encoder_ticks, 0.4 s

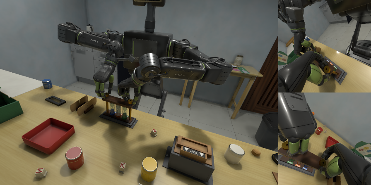R joints 101 29 -100 125 60 -90 105, 425 -65 136, -1 0 -100, 99 -14 -1, 28, tips 15 25 124, 23 69 125, 6 69 125, -10 41 60, -22 40 54. L joints 85 36 -81 93 118 -77 -60, 429 68 137, -1 0 -100, 41 91 -1, 28, tips 15 -26 124, 24 -69 125, 6 -69 125, -9 -40 63, -22 -40 57. Torso joints 365. Base. Camera 913 278 466, -83 -29 -48, -37 93 7
3199,2379,916,3470,2732,1022,3247,28,15,25,124,23,69,125,6,69,125,-10,41,60,-22,40,54,3011,2456,1131,3104,3391,1174,1368,28,15,-26,124,24,-69,125,6,-69,125,-9,-40,63,-22,-40,57,365,0,0,2048

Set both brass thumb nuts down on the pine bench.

3225,2271,890,3384,2844,889,3512,25,15,26,124,24,68,125,6,67,125,-10,40,66,-21,39,59,3016,2360,1133,2985,3433,996,1115,26,15,-26,124,23,-67,125,6,-67,125,-10,-40,65,-22,-39,60,365,0,0,2048
